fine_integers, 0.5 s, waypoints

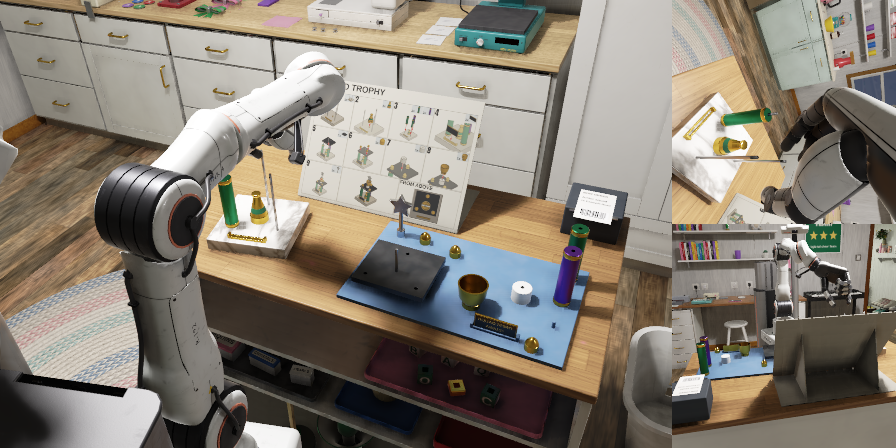R 613 30 1018, 56 -1 -83, 6 100 3, 35, tips 21 27 176, 22 106 178, 9 62 105, -14 57 93, -30 55 85. Base. Camera -438 -347 1650, 78 19 -59, 20 -98 -5
61316,2981,101811,936,25441,177,3543,2131,2736,17614,2165,10603,17787,920,6216,10500,-1391,5712,9349,-2993,5522,8459,0,0,0

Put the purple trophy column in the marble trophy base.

59032,-17014,100076,5636,24791,-1488,3556,2145,2711,17615,2164,10605,17784,908,6194,10488,-1399,5701,9299,-3023,5603,8417,-19,4,0
